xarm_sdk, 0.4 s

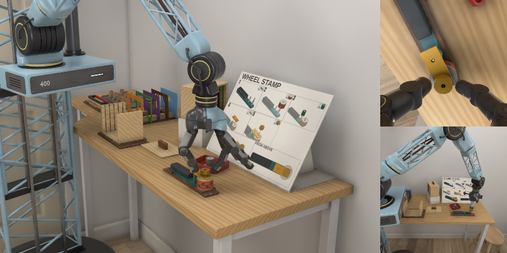R 762 99 79, 0 0 -100, 63 77 -1, 33, tips 0 -29 176, 30 122 159, 0 27 178, -30 121 161. Base. Camera 1678 -856 609, -68 67 -30, 70 71 0
arm.set_servo_cartesian([761.6, 99.5, 79.3, -179.7, 0.0, 140.8])
arm.set_gripper_position(184)
arm.move_thumb(0.0, -29.3, 175.7)
arm.move_index(30.3, 122.2, 159.3)
arm.move_middle(0.0, 27.0, 177.8)
arm.move_ring(-30.3, 120.6, 160.6)
base.move(0.0, 0.0, 0.0)

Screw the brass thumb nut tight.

arm.set_servo_cartesian([761.3, 98.9, 74.2, -180.1, -0.2, 186.9])
arm.set_gripper_position(140)
arm.move_thumb(0.0, -25.3, 175.7)
arm.move_index(30.3, 125.3, 156.3)
arm.move_middle(0.0, 23.0, 177.8)
arm.move_ring(-30.3, 124.1, 157.1)
